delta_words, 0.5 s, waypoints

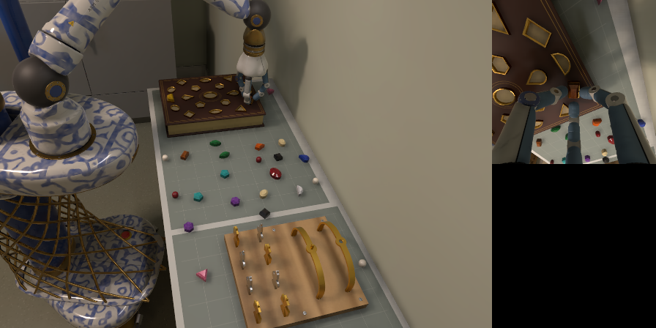R 58 635 908, 1 100 0, 71 -1 -70, 21, tips 0 -20 147, 15 10 146, -16 9 146. Base. Camera 711, 5 72 70, 100 -7 0

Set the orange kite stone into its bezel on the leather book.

R right 13 up 12 near 69 ccw 24 open 17t500492500i508504500m492505501 B500500500
